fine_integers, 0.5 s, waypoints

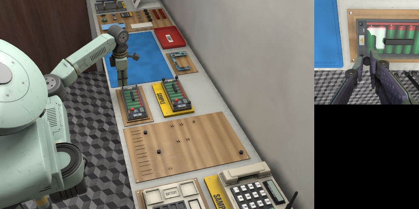R 558 511 901, 0 -1 -100, -13 -99 1, 12. Base. Camera 286 -618 1783, 28 69 -67, 93 -37 0
55821,51065,90124,31249,-1986,-28,1198,0,0,0

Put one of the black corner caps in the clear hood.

55914,52264,88677,31319,-2196,24,43,-7,16,1
